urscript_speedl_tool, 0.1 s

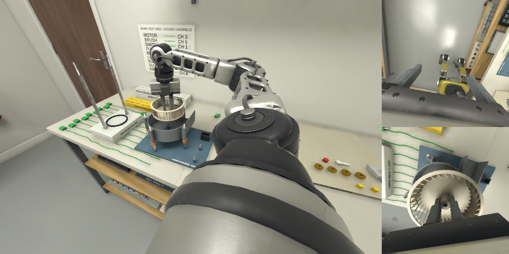R -97 298 514, 1 100 0, 99 0 10, 20. L -304 46 -131, 0 100 0, 41 0 91, 110. Base. Head -66 38. Camera 488, 0 62 79, 100 0 0

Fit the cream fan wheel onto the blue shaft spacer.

speedl(in_tool([0.000, 0.000, 0.000, 0.00, 0.00, 0.00]), a=5) # right
rq_move(255) # right
speedl(in_tool([0.000, 0.000, 0.000, 0.00, 0.00, 0.00]), a=5) # left
rq_move(0) # left
set_base([0.027, -0.005, 0.01])
set_head([0.00, 0.00])
